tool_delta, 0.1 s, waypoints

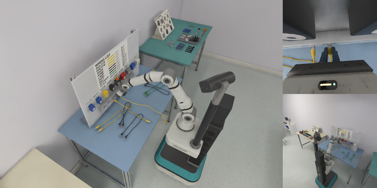R -211 1159 1085, -39 89 22, 49 0 87, 13. Base. Camera 1254, 0 72 69, 100 0 0

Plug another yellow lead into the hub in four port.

R500500500500502500487 B500500500
